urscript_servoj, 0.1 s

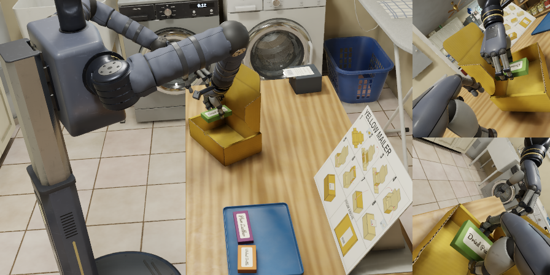R joints 102 9 -139 92 -56 6 138, 507 42 113, 21 0 -98, -1 100 0, 51, tips 15 14 124, 23 80 125, 6 79 125, -10 43 56, -22 42 51. L joints 83 62 -115 101 -24 13 96, 526 190 144, 19 -31 -93, -51 78 -36, 73, tips 15 -3 124, 24 -90 126, 6 -91 125, -10 -40 66, -21 -39 60. Torso joints 754. Base. Camera -311 -1394 1084, 40 74 -55, 86 -51 -7
servoj([1.7752, 0.1576, -2.4195, 1.6080, -0.9755, 0.0968, 2.4165]) # right
rq_move(120) # right
set_thumb([0.015, 0.014, 0.124]) # right
set_index([0.023, 0.080, 0.125]) # right
set_middle([0.006, 0.079, 0.125]) # right
set_ring([-0.010, 0.043, 0.056]) # right
set_little([-0.022, 0.042, 0.051]) # right
servoj([1.4455, 1.0787, -2.0058, 1.7673, -0.4132, 0.2200, 1.6790]) # left
rq_move(62) # left
set_thumb([0.015, -0.003, 0.124]) # left
set_index([0.024, -0.090, 0.126]) # left
set_middle([0.006, -0.091, 0.125]) # left
set_ring([-0.010, -0.040, 0.066]) # left
set_little([-0.021, -0.039, 0.060]) # left
set_torso([0.754])
set_base([0.000, 0.000, 0.0000])

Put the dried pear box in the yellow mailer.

servoj([1.7234, 0.1576, -2.4167, 1.5701, -0.9823, 0.0932, 2.3892]) # right
rq_move(159) # right
set_thumb([0.015, 0.031, 0.121]) # right
set_index([0.024, 0.075, 0.125]) # right
set_middle([0.006, 0.067, 0.123]) # right
set_little([-0.021, 0.041, 0.051]) # right
servoj([1.4458, 1.0775, -2.0060, 1.7662, -0.4131, 0.2201, 1.6795]) # left
set_thumb([0.015, -0.003, 0.125]) # left
set_index([0.024, -0.091, 0.125]) # left
set_ring([-0.010, -0.040, 0.065]) # left
set_little([-0.021, -0.039, 0.059]) # left
